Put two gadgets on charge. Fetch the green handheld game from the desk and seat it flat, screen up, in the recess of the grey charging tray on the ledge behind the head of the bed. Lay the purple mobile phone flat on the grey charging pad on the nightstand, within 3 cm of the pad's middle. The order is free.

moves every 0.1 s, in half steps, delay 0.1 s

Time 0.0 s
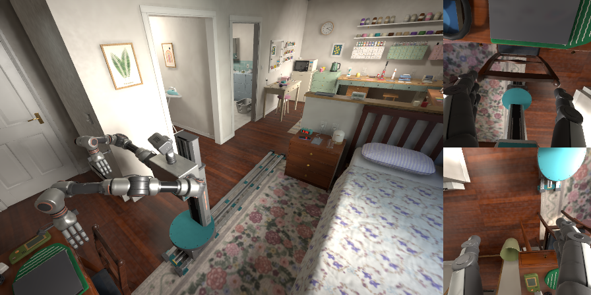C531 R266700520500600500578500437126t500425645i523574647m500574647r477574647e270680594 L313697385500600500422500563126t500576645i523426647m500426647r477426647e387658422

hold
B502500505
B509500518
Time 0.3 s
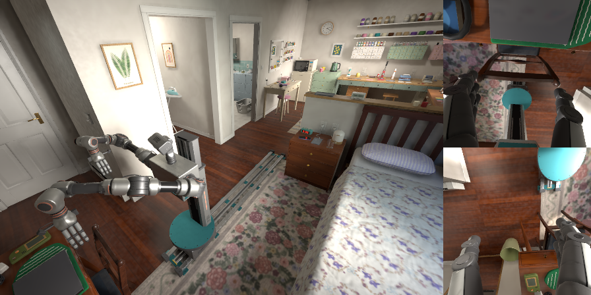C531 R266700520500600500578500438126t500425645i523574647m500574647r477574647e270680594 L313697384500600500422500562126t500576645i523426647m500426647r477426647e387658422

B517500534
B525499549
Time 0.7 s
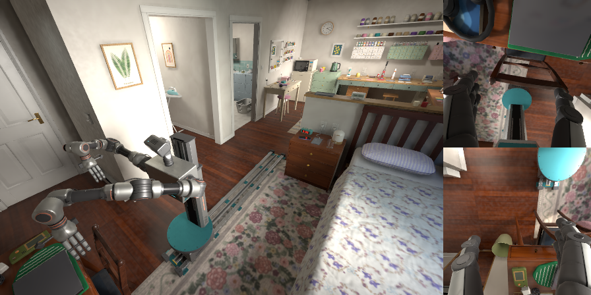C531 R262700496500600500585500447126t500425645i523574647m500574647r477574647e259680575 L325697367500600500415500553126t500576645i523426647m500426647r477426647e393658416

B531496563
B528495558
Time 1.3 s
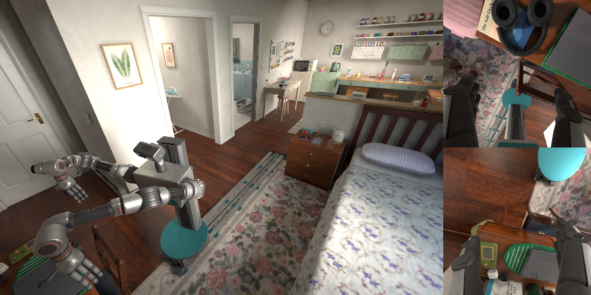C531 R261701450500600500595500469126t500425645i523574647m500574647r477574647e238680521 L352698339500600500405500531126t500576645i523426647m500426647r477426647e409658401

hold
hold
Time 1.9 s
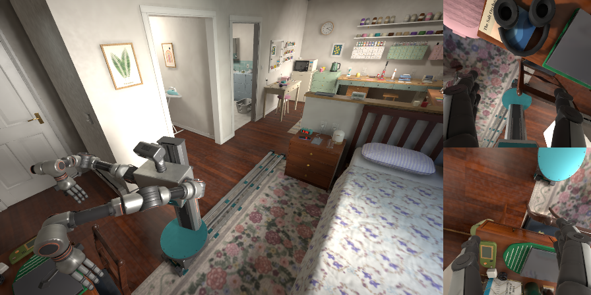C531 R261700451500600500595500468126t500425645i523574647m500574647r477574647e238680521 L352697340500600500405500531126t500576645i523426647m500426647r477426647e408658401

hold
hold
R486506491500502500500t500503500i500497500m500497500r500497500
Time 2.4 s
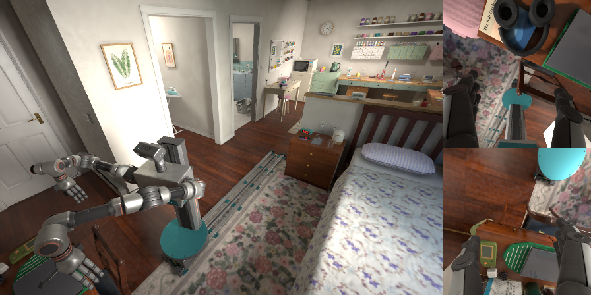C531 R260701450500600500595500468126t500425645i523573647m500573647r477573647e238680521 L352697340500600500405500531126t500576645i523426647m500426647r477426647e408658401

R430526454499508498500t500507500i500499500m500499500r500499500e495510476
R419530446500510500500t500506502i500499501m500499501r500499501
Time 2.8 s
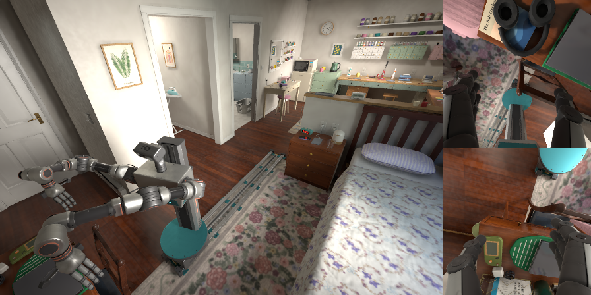C531 R245706440502600500593499463114t500435646i523566647m500566647r477566647e237682516 L352697340500600500405500531126t500576645i523426647m500426647r477426647e408658401

R411538443498508501500t500501498
R411540443498510501500t500503500i500499500m500499500r500499500
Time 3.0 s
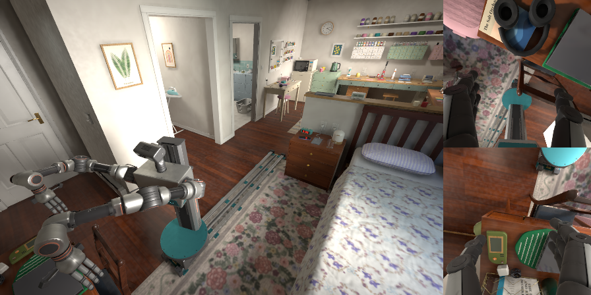C531 R236710434502600500592498460111t500434646i523563647m500563647r477563647e237681511 L352697340500600500405500531126t500576645i523426647m500426647r477426647e408658401

R413542442499510503500t500513502i500493501m500493501r500493501
R413546444497508503500t500501500i500498500m500498500r500498500
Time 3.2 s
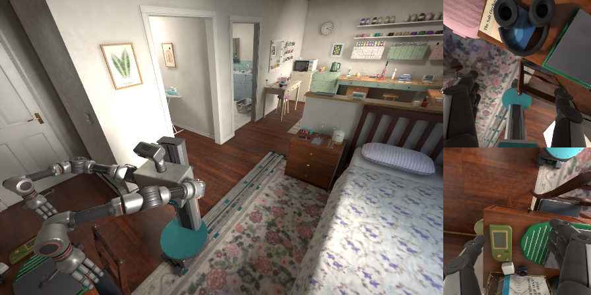C531 R226714427503600500590497457109t500436645i523562646m500562646r477562646e237681505 L352697340500600500405500531126t500576645i523426647m500426647r477426647e408658401

R415548443497508503500t500503501i500497501m500497501r500497501e508496434
R421546447499508503500t500496499i500502500m500502500r500502500
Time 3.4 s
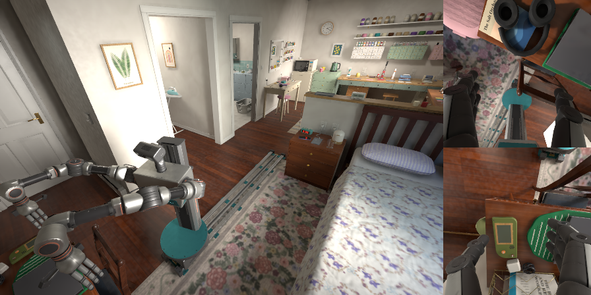C531 R216719421503600500589497454100t500441646i523559647m500559647r477559647e238680498 L352697340500600500405500531126t500576645i523426647m500426647r477426647e408658401

R430542453499508503500
R447534463499506503500
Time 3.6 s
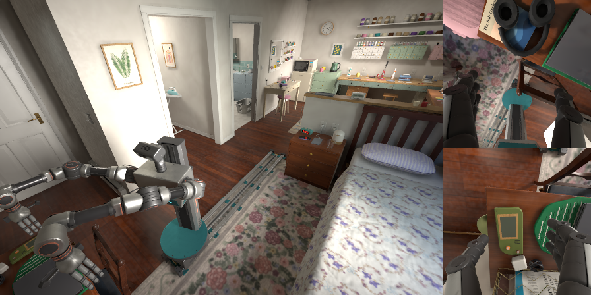C531 R207725415503600500587497451102t500440646i523559647m500559647r477559647e239680490 L352697340500600500405500531126t500576645i523426647m500426647r477426647e408658401

R464522475497504503500
R482510488
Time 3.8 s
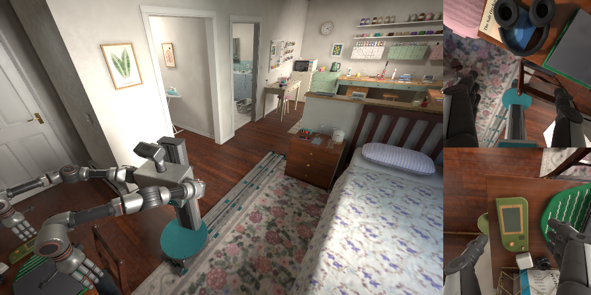C531 R200729410503600500586498449105t500438645i523560647m500560647r477560647e241683480 L352697340500600500405500531126t500576645i523426647m500426647r477426647e408658401

hold
hold
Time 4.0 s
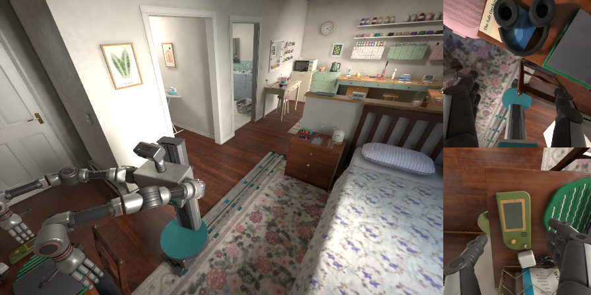C531 R199730409502600499585498448105t500438645i523560647m500560647r477560647e241683480 L352697340500600500405500531126t500576645i523426647m500426647r477426647e408658401

R500500500500500500500
hold
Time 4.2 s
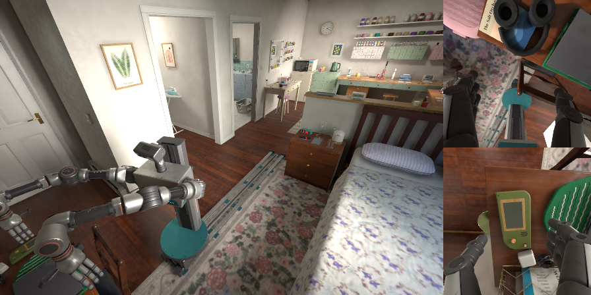C531 R199730409502600499586498448105t500438645i523560647m500560647r477560647e241683480 L352697340500600500405500531126t500576645i523426647m500426647r477426647e408658401

hold
R497516497
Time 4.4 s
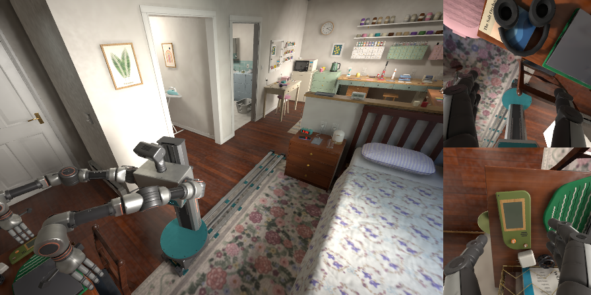C531 R199730409502600499585498448105t500438645i523560647m500560647r477560647e241683480 L352697340500600500405500531126t500576645i523426647m500426647r477426647e408658401

R495536493
R491560488
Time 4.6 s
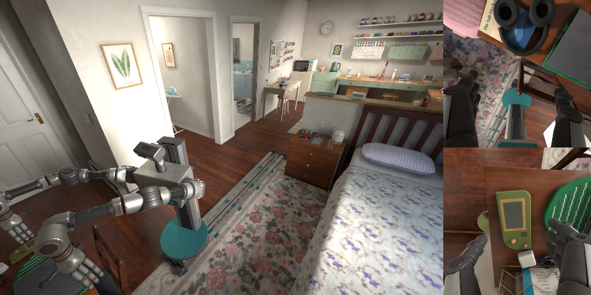C531 R199731409502600499586498448105t500438645i523560647m500560647r477560647e241684480 L352697340500600500405500531126t500576645i523426647m500426647r477426647e408658401

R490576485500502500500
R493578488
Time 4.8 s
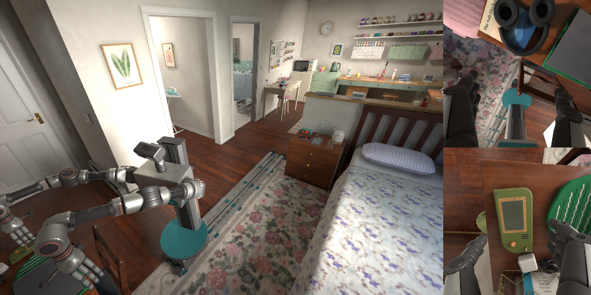C531 R198738408502600499585498448105t500438645i523560647m500560647r477560647e241687478 L352697340500600500405500531126t500576645i523426647m500426647r477426647e408658401

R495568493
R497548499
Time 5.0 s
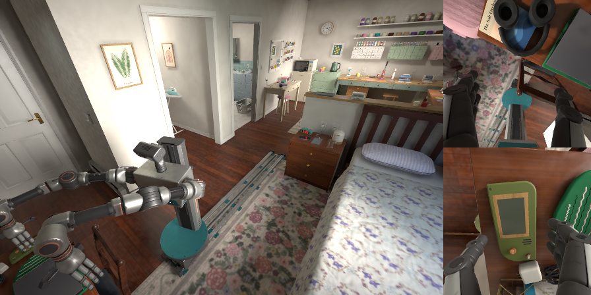C531 R197749406502600499585498447105t500438645i523560647m500560647r477560647e240692477 L352697340500600500405500531126t500576645i523426647m500426647r477426647e408658401

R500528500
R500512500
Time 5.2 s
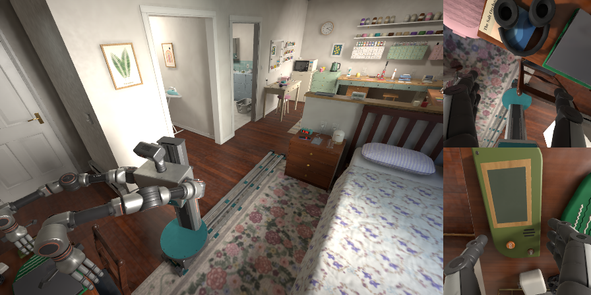C531 R197753406502600499585498447105t500438645i523560647m500560647r477560647e240694477 L352697340500600500405500531126t500576645i523426647m500426647r477426647e408658401

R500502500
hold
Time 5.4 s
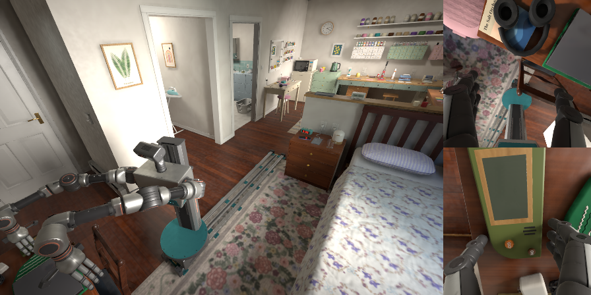C531 R197754406502600499585498447105t500438645i523560647m500560647r477560647e240694477 L352697340500600500405500531126t500576645i523426647m500426647r477426647e408658401

hold
R502492506
R508484514
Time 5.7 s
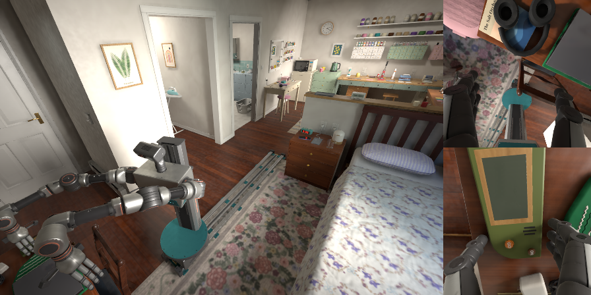C531 R197754406502600499585498447105t500438645i523560647m500560647r477560647e240694477 L352697340500600500405500531126t500576645i523426647m500426647r477426647e408658401

R516486524
R521496532
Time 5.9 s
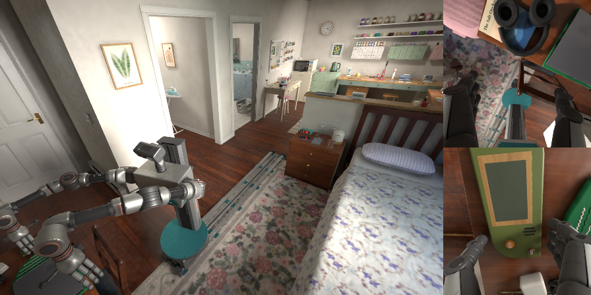C531 R197752407502600499585498447105t500438645i523560647m500560647r477560647e239693480 L352697340500600500405500531126t500576645i523426647m500426647r477426647e408658401

R523502536
R520504533499498498500
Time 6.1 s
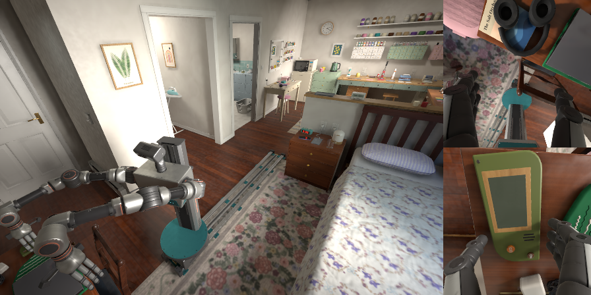C531 R201752412501600499585498447105t500438645i523560647m500560647r477560647e237692488 L352697340500600500405500531126t500576645i523426647m500426647r477426647e408658401

R513510521
R506514509
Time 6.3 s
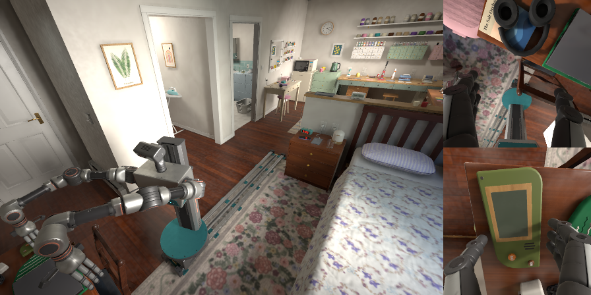C531 R202752415502600498585498448105t500438645i523560647m500560647r477560647e236692491 L352697340500600500405500531126t500576645i523426647m500426647r477426647e408658401

R501510502
R500504500500500500500
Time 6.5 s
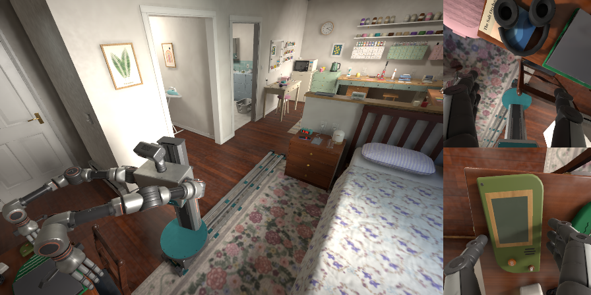C531 R203754416502600498586497448105t500438645i523560647m500560647r477560647e236693492 L352697340500600500405500531126t500576645i523426647m500426647r477426647e408658401

hold
hold
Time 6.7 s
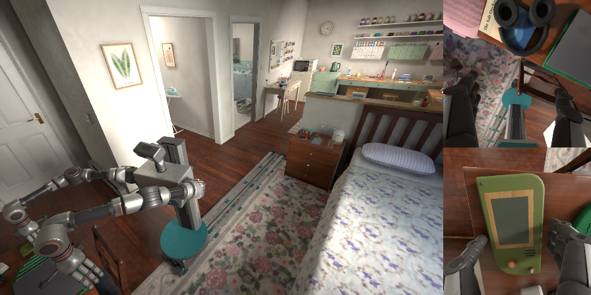C531 R203754416502600498586497448105t500438645i523560647m500560647r477560647e236693493 L352697340500600500405500531126t500576645i523426647m500426647r477426647e408658401

R500498500t500507500i500496500m500496500r500496500
R500496500t500512500i500490500m500490500r500490500
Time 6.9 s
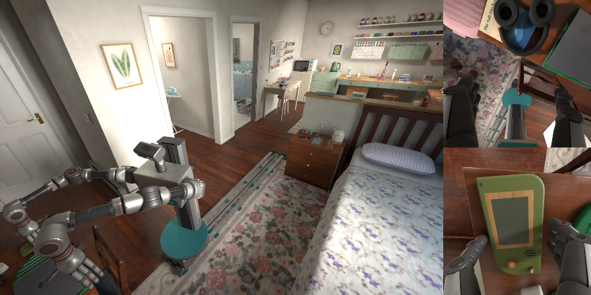C531 R203754416502600498586497448105t500438645i523560647m500560647r477560647e236693493 L352697340500600500405500531126t500576645i523426647m500426647r477426647e408658401

Rt500512500i500489500m500489500r500489500
Ri500489500m500489500r500489500
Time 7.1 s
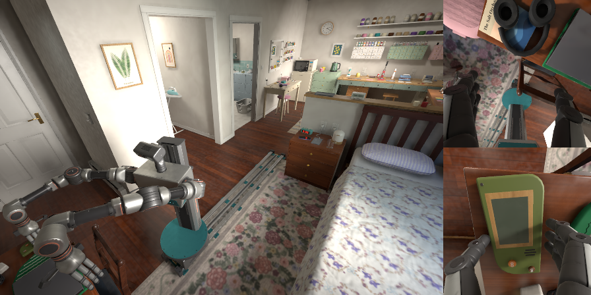C531 R203754416502600498586497448093t500444645i523554647m500554647r477554647e236693493 L352697340500600500405500531126t500576645i523426647m500426647r477426647e408658401

Rt500495500i500501500m500501500r500501500
Rt500500501i500501500m500501500r500501500
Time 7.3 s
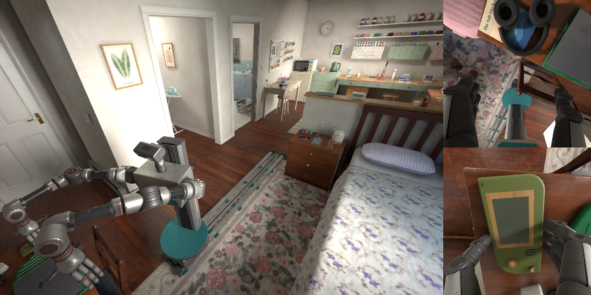C531 R203754416502600498586497448089t500445645i523551647m500551647r477551647e236693493 L352697340500600500405500531126t500576645i523426647m500426647r477426647e408658401

Rt500506501i500499500m500499500r500499500
Rt500512500i500493500m500493500r500493500
Rt500511500
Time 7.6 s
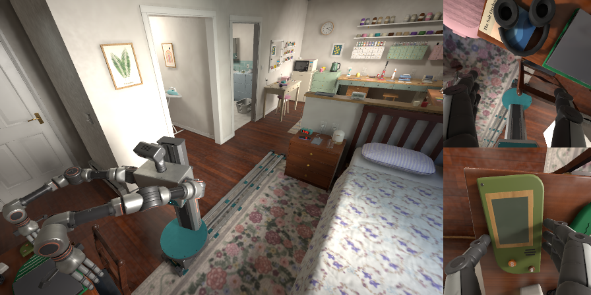C531 R203754416502600498586498448090t500445646i523552647m500552647r477552647e236693493 L352697340500600500405500531126t500576645i523426647m500426647r477426647e408658401

Rt500511500i500492500m500492500r500492500
Ri500492500
R500498500
R500486500
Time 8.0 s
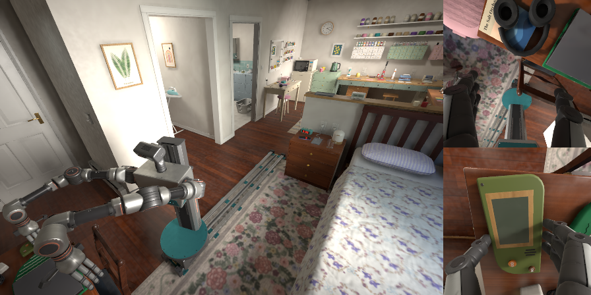C531 R203754416502600498586498448088t500445646i523551647m500551647r477550647e236693493 L352697340500600500405500531126t500576645i523426647m500426647r477426647e408658401

R504468500500498500500
R519444503500482500500
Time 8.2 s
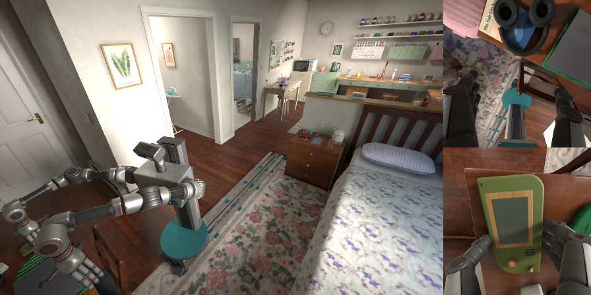C531 R203753416502600499586498448088t500445646i523550647m500550647r477550647e236693493 L352697340500600500405500531126t500576645i523426647m500426647r477426647e408658401

R533424508500466500500
R549422511500450500500
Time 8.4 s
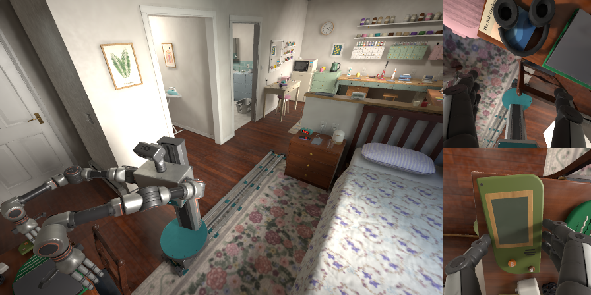C531 R204747416502600499589498454088t500445646i523550647m500550647r477550647e236691494 L352697340500600500405500531126t500576645i523426647m500426647r477426647e408658401

R560430511500438500500
R563436512500434500500
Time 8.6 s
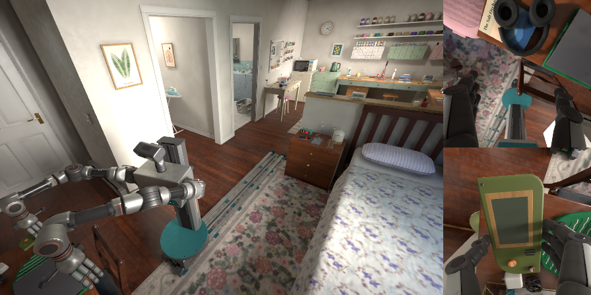C531 R210739418502600499596498471088t500445645i523550647m500550647r477550647e236688496 L352697340500600500405500531126t500576645i523426647m500426647r477426647e408658401

R563438514502434499500
R565440513502434499500
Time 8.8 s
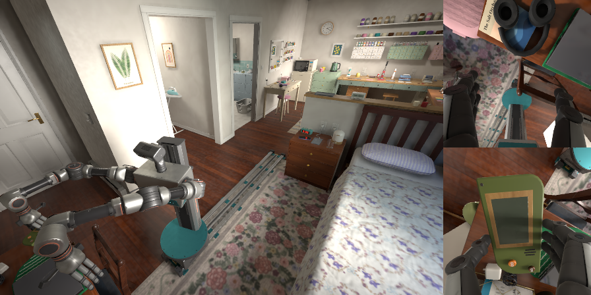C531 R217732419502600499600498496088t500445645i523550647m500550647r477550647e236686499 L352697340500600500405500531126t500576645i523426647m500426647r477426647e408658401

R565440513501432497500
R563440514501432497500
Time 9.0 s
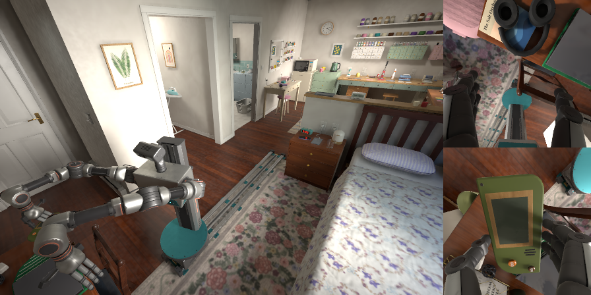C531 R224725421502600500598498521088t500445645i523550647m500550647r477550647e236685501 L352697340500600500405500531126t500576645i523426647m500426647r477426647e408658401

R565440513500434500500
R565440513500434500500e507476502
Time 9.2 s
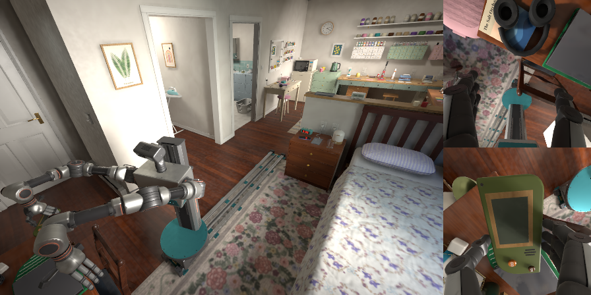C531 R231718422502600501589498546088t500445645i523550647m500550647r477550647e237683501 L352697340500600500405500531126t500576645i523426647m500426647r477426647e408658401

R565440513502434499500e508472499
R565440513501434497500e509474494
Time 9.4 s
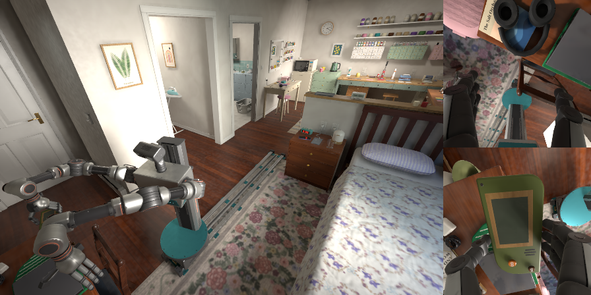C531 R238712424501600501574498567088t500445645i523550647m500550647r477550647e237681502 L352697340500600500405500531126t500576645i523426647m500426647r477426647e408658401

R563442512501434497500e510476492
R558444511502438499500e512468493
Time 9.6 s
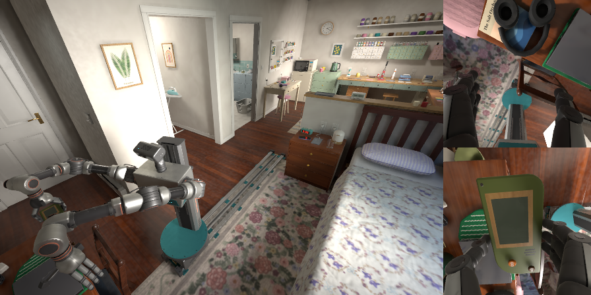C531 R245705425501600501554498584088t500445645i523550647m500550647r477550647e238678501 L352697340500600500405500531126t500576645i523426647m500426647r477426647e408658401

R556448510500444500500e514464497
R542460509500456500500e512472497
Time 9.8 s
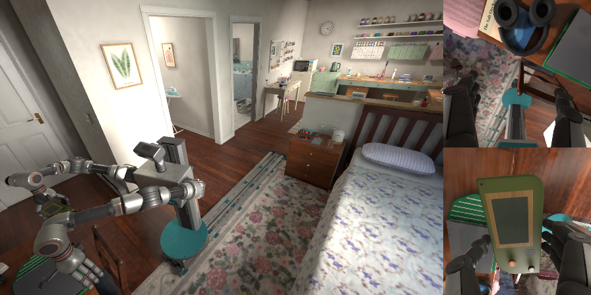C531 R252699427501600502532498595088t500445645i523550647m500550647r477550647e240675501 L352697340500600500405500531126t500576645i523426647m500426647r477426647e408658401

R526474507502472499500e510478498
R512488502501486497500e504490500
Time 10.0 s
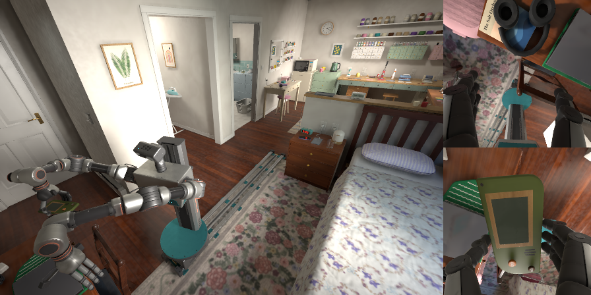C531 R257694428500600502514498599088t500445645i523550647m500550647r477550647e241671500 L352697340500600500405500531126t500576645i523426647m500426647r477426647e408658401

R504496500e503496501
hold
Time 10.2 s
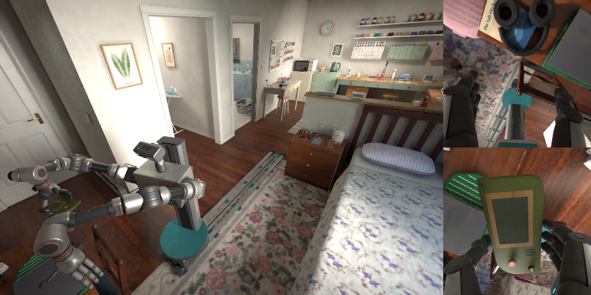C531 R259693428500600503508497600088t500445645i523550647m500550647r477550647e242670500 L352697340500600500405500531126t500576645i523426647m500426647r477426647e408658401

R500498500
hold
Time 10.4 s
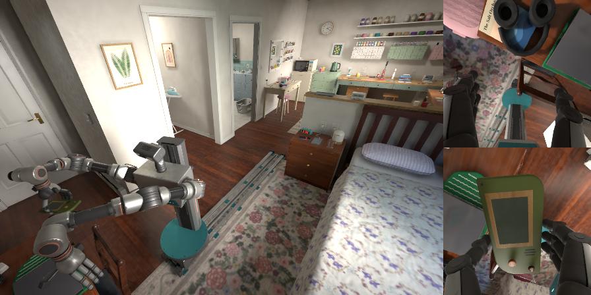C531 R259693428501600503508497600088t500445645i523550647m500550647r477550647e242670501 L352697340500600500405500531126t500576645i523426647m500426647r477426647e408658401

R500494500e500494500 L500494500e502492499
R500484500e500484500 L500486500e502484499
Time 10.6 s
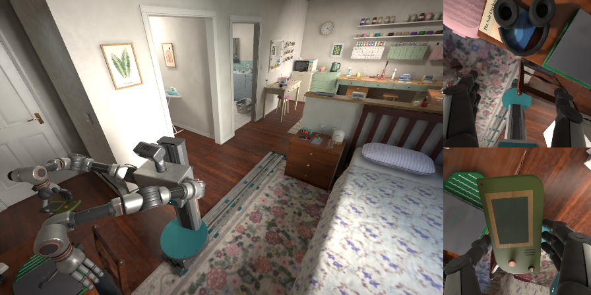C531 R259693428501600503508497600088t500445645i523550647m500550647r477550647e242670501 L352697340500600500405500531126t500576645i523426647m500426647r477426647e408658401

R500474500e500474500 L500476500e500474500
R500464500e500466500 L501466502e500466500
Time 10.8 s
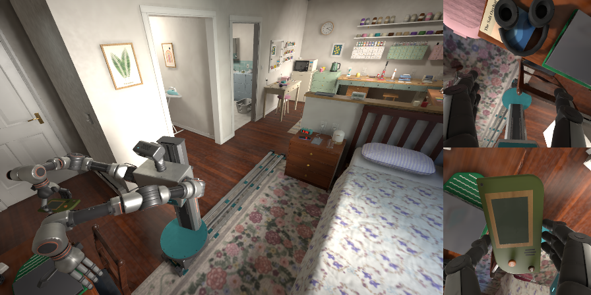C531 R259691428501600503508497600088t500445645i523550647m500550647r477550647e242668501 L352695340500600500405500531126t500576645i523426647m500426647r477426647e408656401

R500456500e502460499 L500458500e498462501
R501448502e502456499 L502450499e493462503
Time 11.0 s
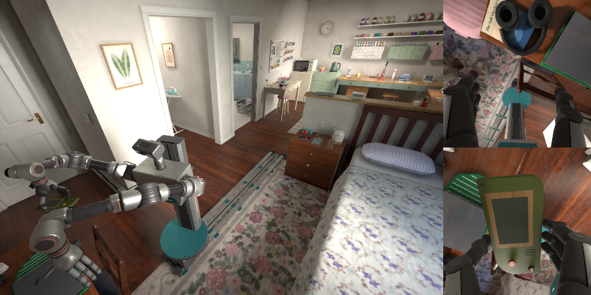C531 R259686428501600503508497600088t500445645i523550647m500550647r477550647e242664500 L352691340500600500405500531126t500576645i523426647m500426647r477426647e408653401

R501450502e502456499 L500452500e494462502
R500456500e502458499 L500456500e498462501
